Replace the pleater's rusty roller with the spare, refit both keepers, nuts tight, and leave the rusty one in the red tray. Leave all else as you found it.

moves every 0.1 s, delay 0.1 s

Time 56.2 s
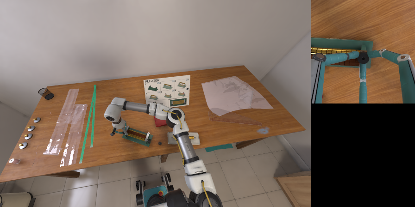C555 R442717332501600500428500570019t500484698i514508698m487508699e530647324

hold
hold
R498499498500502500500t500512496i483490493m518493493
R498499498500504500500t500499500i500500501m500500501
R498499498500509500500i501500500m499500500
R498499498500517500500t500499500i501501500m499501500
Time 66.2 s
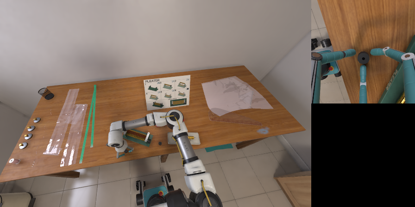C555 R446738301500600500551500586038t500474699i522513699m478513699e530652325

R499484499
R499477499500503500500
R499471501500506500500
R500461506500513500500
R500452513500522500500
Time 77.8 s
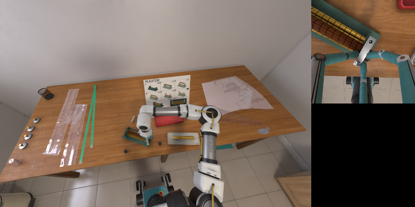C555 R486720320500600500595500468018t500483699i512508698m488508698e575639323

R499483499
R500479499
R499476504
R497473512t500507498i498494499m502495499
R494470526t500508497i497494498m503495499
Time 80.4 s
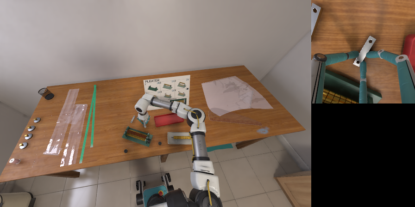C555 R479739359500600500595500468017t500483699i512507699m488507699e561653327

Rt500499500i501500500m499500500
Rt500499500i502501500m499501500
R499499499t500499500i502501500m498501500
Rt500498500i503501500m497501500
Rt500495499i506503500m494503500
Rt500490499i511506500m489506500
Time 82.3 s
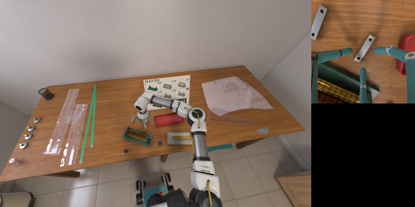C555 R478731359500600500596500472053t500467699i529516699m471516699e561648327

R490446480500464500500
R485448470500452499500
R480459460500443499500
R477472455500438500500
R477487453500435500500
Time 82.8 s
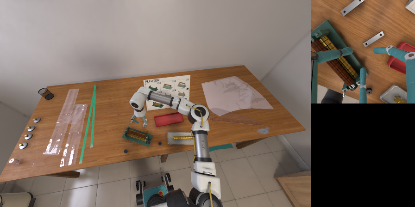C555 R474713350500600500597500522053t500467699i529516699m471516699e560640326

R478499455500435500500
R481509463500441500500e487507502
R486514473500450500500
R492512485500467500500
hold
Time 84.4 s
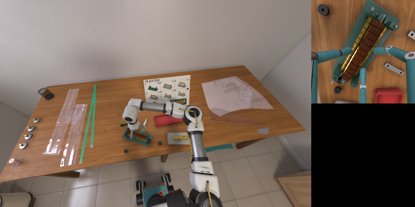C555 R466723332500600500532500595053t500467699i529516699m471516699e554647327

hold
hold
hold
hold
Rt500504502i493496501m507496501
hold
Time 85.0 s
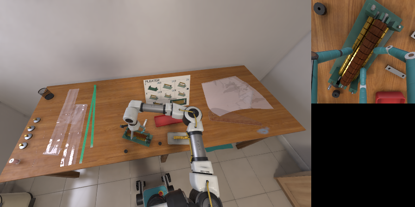C555 R466725332500600500532500595053t500467699i528516699m471516699e554648327

Rt500504502i493496500m507496500
Rt500507501i492495500m508495500
Rt500508500m507496499
Rt500509500
Rt500509499i497498499m503498499
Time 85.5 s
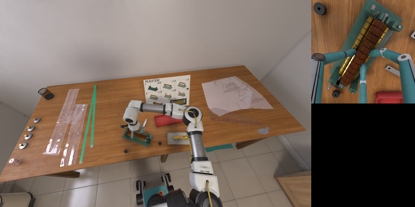C555 R466725332500600500532500595028t500477702i517510700m483510700e554648327

Rt500509499i496498498m503497499
Ri495496497m504496499
Ri494494497m505494499
Ri495493498m506492499
Ri496492498m505492498
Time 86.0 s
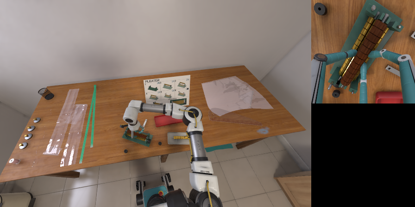C555 R466725332500600499532501595025t500478702i514510699m485510700e554648327

hold
hold
R499492498
R499485498
R499478498
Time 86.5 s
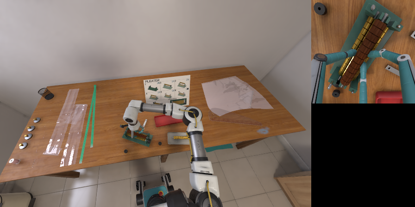C555 R466725332500600499532501595024t500477703i514509699m486509700e554647327

R499475498
R500473499
R502473501500498500500
R512475507500495500500
R525479514500491500500
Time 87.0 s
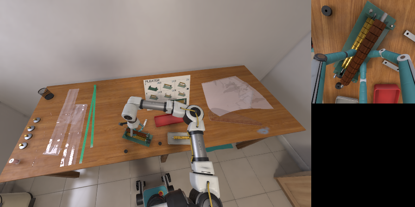C555 R466715332500600500531500595024t500477703i514508699m486508700e555643326

R539485523500489500500
R549491530500488500500e544500495
R554497533500488500500e545503494
R555501534500489499500e546505492
R555504533500489499500e544508491
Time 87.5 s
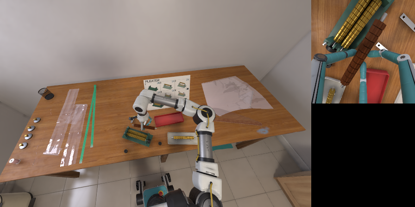C555 R486711345500600500514500599024t500477703i514508699m486508700e572642324

R555507533500489499500e542510490
R555508533500489499500e539508489
R555510534500489500500
R554511534500489500500
R554513533501489500500
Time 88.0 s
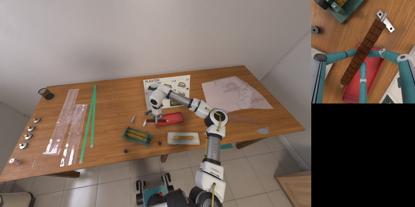C555 R509716360500600499498501600024t500477703i514508699m486508700e588646320

R552514531501489499500
R549514529501489499500
R538515522500489499500
R527515516500491499500
R514510508
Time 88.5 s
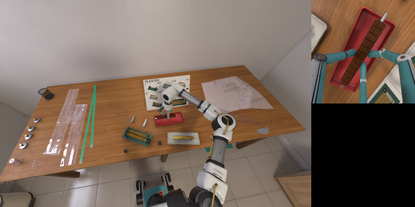C555 R527723371500600499482501598024t500477703i514508699m486508700e596651316

R506504503501497500500
hold
hold
hold
hold
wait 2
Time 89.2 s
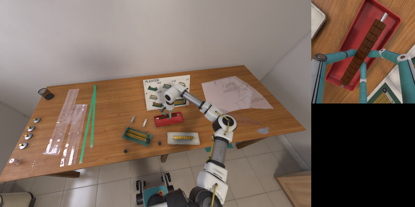C555 R528725372500600500480500598024t500477703i514508699m486508700e598651316

R499497498
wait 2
R506503499
R511510499
R512515499
R507517499
R503516499
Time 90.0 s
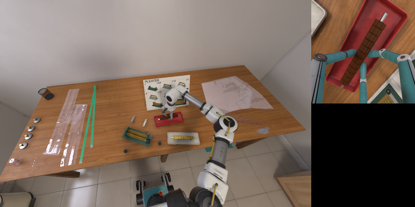C555 R531729372500600500480500598024t500477703i514508699m486508700e599653315

R500516498
R500516498
R499515499
R499510499
hold
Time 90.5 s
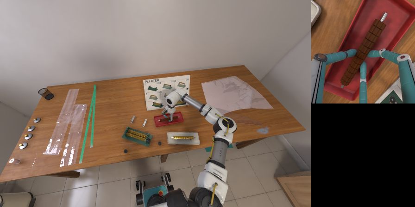C555 R532736372500600500480500598024t500477703i514508699m486508700e600656315

hold
hold
R499499499t500507499i501500501m499500500
Rt500502499i501500500
R499498499t500499500
Rt500498500i501499499m499499500
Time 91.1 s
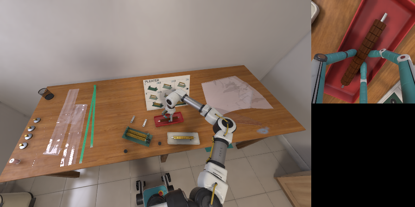C555 R532737372500600500480500598026t500477703i515510700m486510700e600657315

Rt500498500i501500500m498500500
Rt500498500i502501500
Rt500495499i505503500m495502500
Rt500493497i510505500m491505499
Rt500492497i513507500m489506499
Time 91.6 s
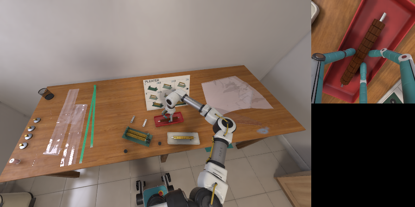C555 R532737372500600500480500598035t500471702i519511699m482511700e600657315

Rt500496498i508505500
Rt500500499i503502500m496502500
hold
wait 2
R499497499
R499492499
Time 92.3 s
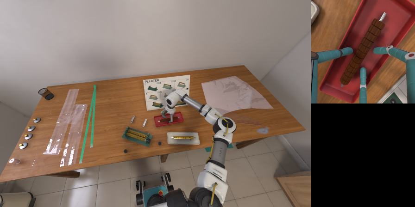C555 R532737373500600500480500598053t500467699i529517699m472516699e600657315

R499485499e500493500
R499480498e501491499
R500477497e501489499
R503477492500502500500
R508479484500504500500
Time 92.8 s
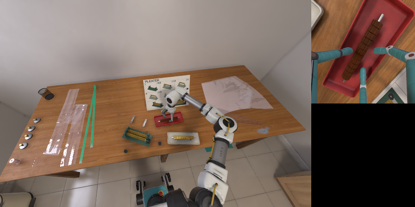C555 R532732372500600500480500598053t500467699i529517699m472516699e600654315

R515481470500505500500
R522482458500507500500
R527484448499507500500
R529486444499508500500
R530489442499508500500
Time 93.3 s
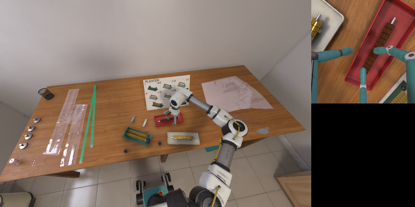C555 R539724361500600501487499599053t500467699i529517699m472516699e611651308

R530491441499508500500
R529494443499507500500
R527496446499507500500
R522501457499507500500
R515505469499506500500
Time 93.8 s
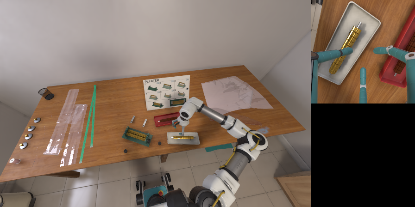C555 R551721338500600501498499600053t500467699i529517699m472516699e627652292

R508506482499504500500
hold
hold
hold
hold
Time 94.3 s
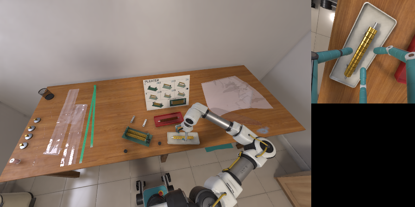C555 R555723330500600500503500600053t500467699i529517699m472516699e632654285

hold
hold
hold
R500499500
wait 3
R506505499500499499500
R512512499501498499500
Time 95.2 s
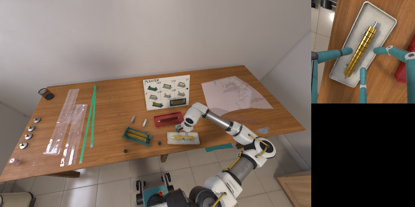C555 R555723330500600500503500600053t500467699i529517699m472516699e632654285

R512517499e509503487
R508519499e507502490
R502519499
R500518500
R499518499
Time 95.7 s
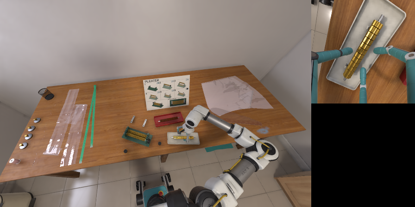C555 R559731330500600500502500600053t500467699i529517699m472516699e634655282

R499517499
R499512499
hold
hold
hold
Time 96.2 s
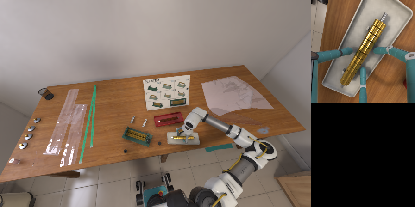C555 R559736330500600500502500600053t500467699i529517699m472516699e634656283

hold
Rt500504502i494496501m506496501
hold
Rt500504502i493496501m507496501
Rt500507501i492495500m508496500
Rt500508500i493496499
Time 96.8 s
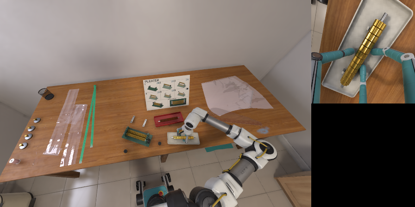C555 R559736330500600501502499600036t500473702i520512700m480511700e634656283

Rt500509499
Rt500510499
Rt500510499i498498500m502498499
Ri497497500m502496499
Ri496494499m503494497
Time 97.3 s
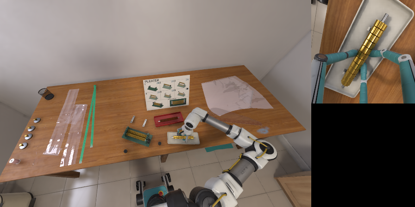C555 R559736330500600500502500600027t500479702i516511700m484511700e634656283

Rt500507498i495493499m503492497
Ri495492498m503491497
Ri496491497m503491498
hold
hold
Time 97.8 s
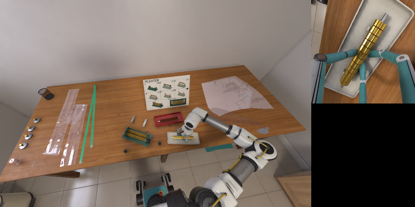C555 R559736330500600501502499600025t500477703i514508699m484508699e634656282

R499498498
hold
R499497498
hold
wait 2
R499490499
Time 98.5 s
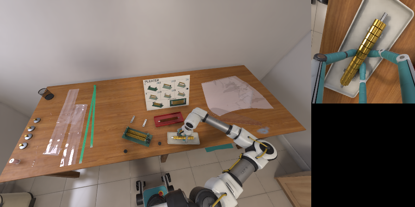C555 R559736330500600501502499600025t500477703i514508699m484508699e634656282

R499483499
R499476499
R497471498
R488465499499502500500
R476460499500504500500
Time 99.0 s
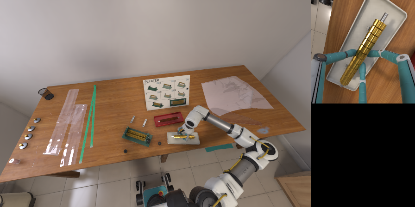C555 R559729330500600501502499600025t500477703i514507699m484508699e634655282

R460461500500505500500
R448464501500505500500e470482538
R439470501499505500500
R435475501500506500500
R432481500500506500500
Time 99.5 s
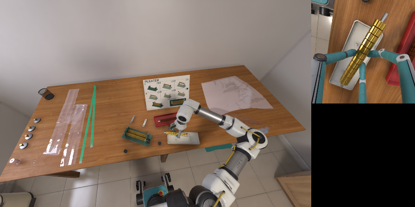C555 R538715331500600500510500600025t500477703i514507699m484507699e620648299

R431484501500506500500
R430487501500505500500e446487539
R431489501500505501500e443488535
R431491500500505501500e442489531
R431492500500505501500e440492528
